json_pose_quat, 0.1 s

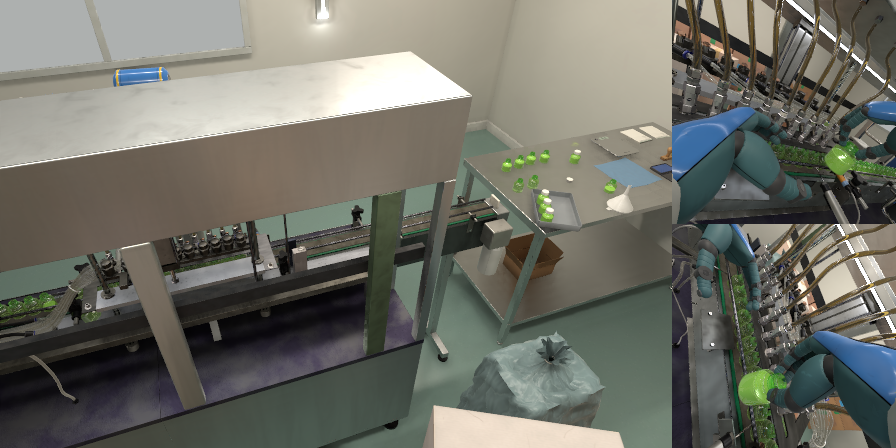R 532 -144 1138, 26 -19 -95, 80 60 10, 20, tips 15 27 124, 22 62 126, 4 62 125. L 505 5 1103, 11 -93 -35, -99 -12 0, 76, tips 15 -1 125, 21 -92 126, 4 -92 125. Base. Camera 2046 168 2236, -73 25 -63, 32 95 0
{"right": {"position": [0.532, -0.144, 1.138], "rotation": [0.161, 0.449, 0.879, -0.028], "gripper": 0.020, "thumb": [0.015, 0.027, 0.124], "index": [0.022, 0.062, 0.126], "middle": [0.004, 0.062, 0.125]}, "left": {"position": [0.505, 0.005, 1.103], "rotation": [0.379, 0.613, -0.547, 0.426], "gripper": 0.076, "thumb": [0.015, -0.001, 0.125], "index": [0.021, -0.092, 0.126], "middle": [0.004, -0.092, 0.125]}, "base": [0.000, 0.000, 0.000]}

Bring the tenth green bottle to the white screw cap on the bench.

{"right": {"position": [0.519, -0.100, 1.142], "rotation": [0.162, 0.413, 0.896, -0.021], "gripper": 0.005, "thumb": [0.017, 0.045, 0.119], "index": [0.021, 0.049, 0.121], "middle": [0.005, 0.057, 0.123]}, "left": {"position": [0.505, 0.006, 1.103]}}
